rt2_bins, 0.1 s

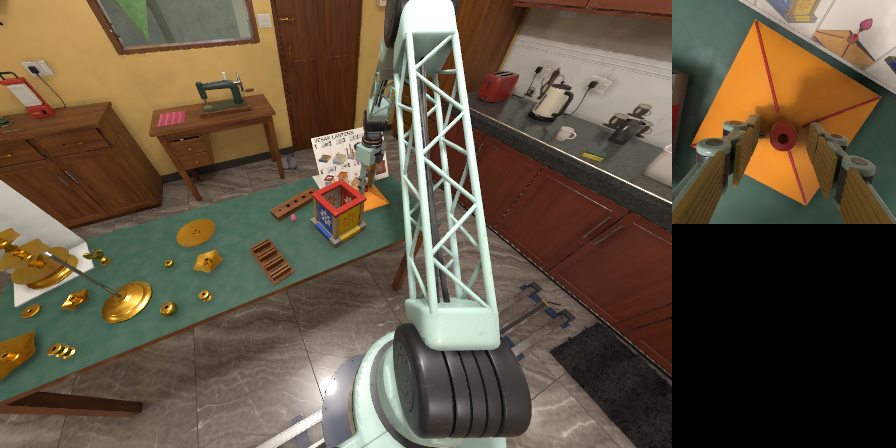R 820 -352 843, 0 0 -100, 36 -93 0, 56. Camera 51 177 1585, 60 -28 -75, -42 -91 0

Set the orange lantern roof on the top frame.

0 128 128 128 128 129 128 232
